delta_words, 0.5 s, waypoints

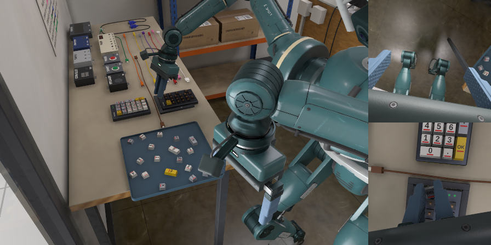R -116 600 898, -29 93 -21, -58 1 82, 14. L 83 418 313, 0 100 0, -53 0 85, 110. Base. Camera 1465, -2 64 77, 100 4 0

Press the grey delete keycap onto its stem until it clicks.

R right 12 down 9 away 46 cw 18 close 5 L right 0 B500500500
